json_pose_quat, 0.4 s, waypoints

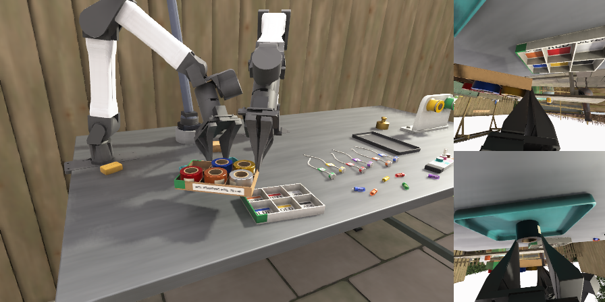R 298 -47 41, 67 -4 -74, -1 100 -6, 44. L 460 -36 90, 52 -47 -71, 69 72 3, 1. Camera 894 -368 335, -80 47 -37, 50 87 2
{"right": {"position": [0.298, -0.047, 0.041], "rotation": [0.360, -0.016, 0.932, -0.028], "gripper": 0.044}, "left": {"position": [0.460, -0.036, 0.090], "rotation": [0.357, 0.348, 0.857, -0.129], "gripper": 0.001}}

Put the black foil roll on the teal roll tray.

{"right": {"position": [0.299, -0.046, 0.039], "rotation": [0.360, -0.015, 0.932, -0.022], "gripper": 0.055}, "left": {"rotation": [0.358, 0.347, 0.857, -0.129], "gripper": 0.000}}
